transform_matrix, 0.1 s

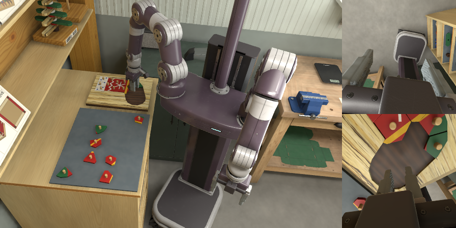R -69 -464 77, -1 0 -100, -100 2 1, 25. L 393 207 236, 0 0 -100, 0 -100 0, 94. Base. Camera 950 193 1127, -64 -27 -72, -45 89 7
right matrix: -0.016 -1.000 -0.007 -0.069 -1.000 0.016 -0.005 -0.464 0.005 0.007 -1.000 0.077; gripper: 0.025
left matrix: 1.000 0.000 0.000 0.393 0.000 -1.000 0.002 0.207 0.000 -0.002 -1.000 0.236; gripper: 0.094
base: 0.000 0.000 0.000

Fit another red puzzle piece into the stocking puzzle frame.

right matrix: 0.028 -1.000 0.001 -0.008 -1.000 -0.028 0.000 -0.443 0.000 -0.001 -1.000 0.077
left matrix: 1.000 0.000 -0.001 0.394 0.000 -1.000 0.000 0.207 -0.001 0.000 -1.000 0.236
